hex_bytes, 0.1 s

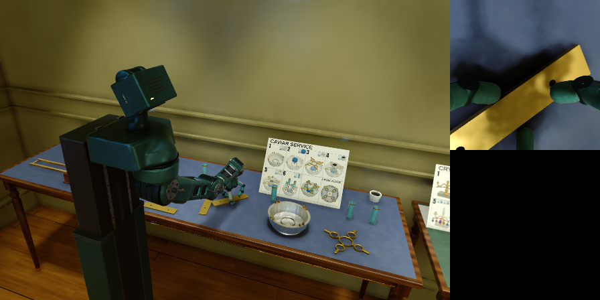R 70 944 1359, 26 96 13, 82 -14 -55, 54, tips 0 -35 140, 31 18 141, -31 18 141. Base. Camera 956, 1 44 90, 100 -3 0

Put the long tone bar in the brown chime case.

7F17EF825800800800C578008207FB7DE7E27F782C7E3804800800800
